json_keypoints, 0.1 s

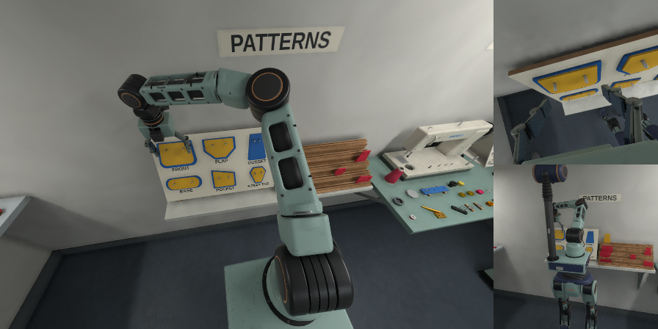R 541 335 301, 22 1 -98, 0 -100 -1, 113. Base. Head -10 48. Camera -2 121 772, 66 -12 -74, -18 -98 0
{"arm": {"points": [515.4, 334.0, 418.5, 541.6, 401.4, 301.8, 541.3, 267.9, 301.0]}, "base": [0.0, 0.0, 0.000], "head": [-0.176, 0.837]}

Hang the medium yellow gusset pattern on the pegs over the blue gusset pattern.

{"arm": {"points": [475.7, 310.6, 438.3, 502.9, 357.8, 321.6, 502.6, 264.3, 321.1]}}
